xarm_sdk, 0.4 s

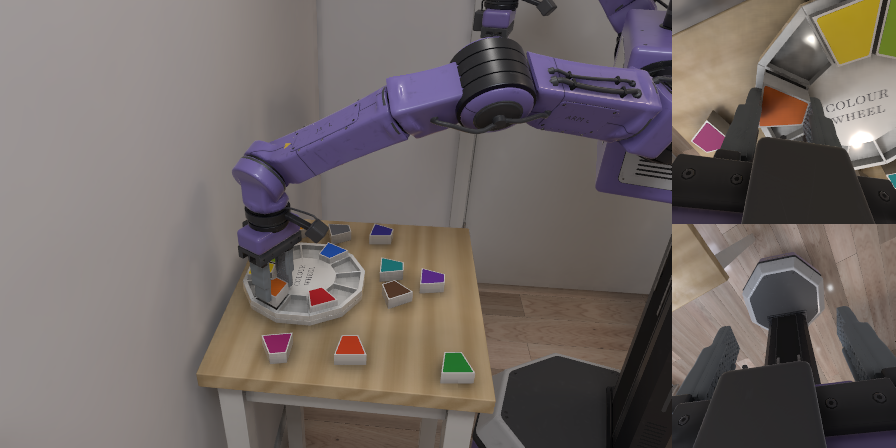R 355 -55 293, 0 0 -100, 0 -100 0, 94. L 589 472 50, 0 0 -100, -26 -97 0, 41. Camera 204 1088 606, 34 -78 -52, -92 -40 -1
right.set_servo_cartesian([355.1, -55.2, 293.3, -180.0, -0.1, -0.1])
right.set_gripper_position(850)
left.set_servo_cartesian([588.8, 471.9, 49.8, -179.9, 0.0, -14.9])
left.set_gripper_position(368)

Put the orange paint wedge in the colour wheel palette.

right.set_servo_cartesian([355.1, -55.3, 293.2, -180.0, -0.1, -0.1])
left.set_servo_cartesian([589.0, 472.2, 37.5, -179.9, 0.0, -14.9])
left.set_gripper_position(251)
